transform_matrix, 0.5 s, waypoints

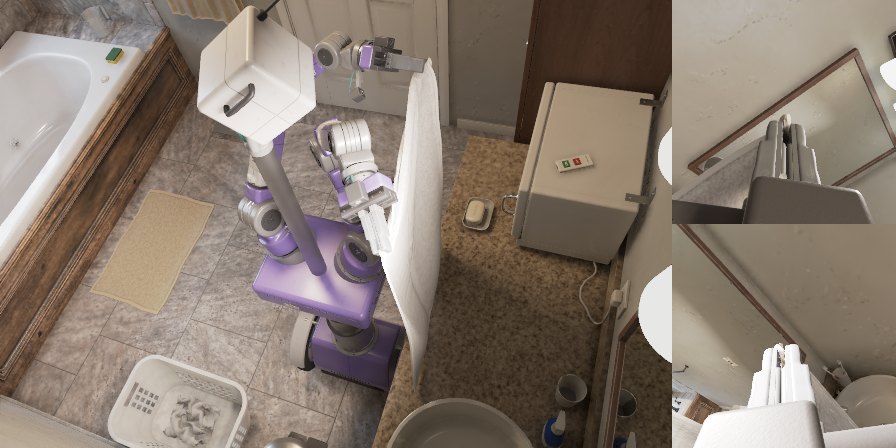R -220 -343 1709, -83 -53 -17, -42 79 -44, 4. L 212 -288 1705, -18 -97 13, -68 22 70, 5. Camera -624 -575 2567, 42 32 -85, 34 -92 -18
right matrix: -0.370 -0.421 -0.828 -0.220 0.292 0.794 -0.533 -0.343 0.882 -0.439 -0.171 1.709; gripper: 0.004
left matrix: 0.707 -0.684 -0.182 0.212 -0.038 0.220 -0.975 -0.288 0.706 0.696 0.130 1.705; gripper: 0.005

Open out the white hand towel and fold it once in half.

right matrix: -0.373 -0.420 -0.828 -0.222 0.288 0.795 -0.533 -0.344 0.882 -0.437 -0.175 1.707; gripper: 0.000
left matrix: 0.705 -0.686 -0.180 0.214 -0.038 0.217 -0.975 -0.289 0.708 0.695 0.127 1.703; gripper: 0.000
